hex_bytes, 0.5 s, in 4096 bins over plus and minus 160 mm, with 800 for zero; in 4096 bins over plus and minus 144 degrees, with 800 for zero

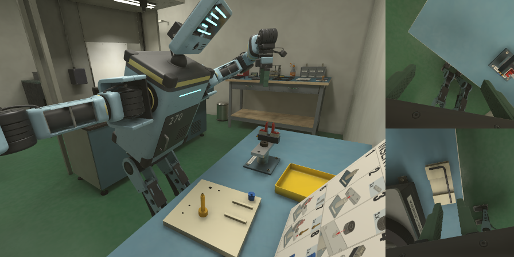R -320 327 143, 1 100 1, -85 0 53, 25. L 348 138 1002, 0 100 0, -17 1 -99, 110. Base. Camera 434, -1 34 94, 100 4 0

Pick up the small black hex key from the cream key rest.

87981B99A8007FE829C64800800800800800800000800800800
